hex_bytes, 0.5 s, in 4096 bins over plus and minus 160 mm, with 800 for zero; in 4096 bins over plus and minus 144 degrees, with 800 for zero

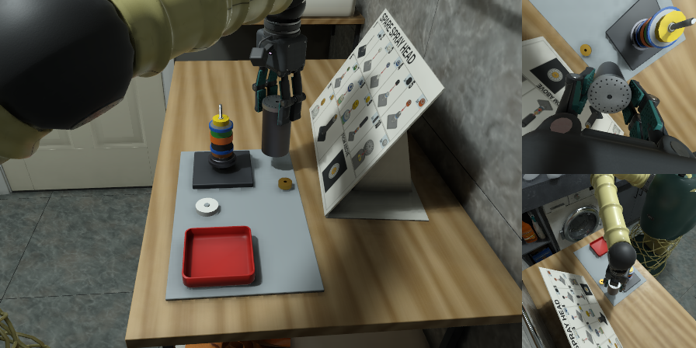R 42 398 768, 0 100 1, -63 -1 77, 56. Camera 540, 1 59 81, 100 -2 0

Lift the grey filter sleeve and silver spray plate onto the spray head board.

8007F29C9800800800958
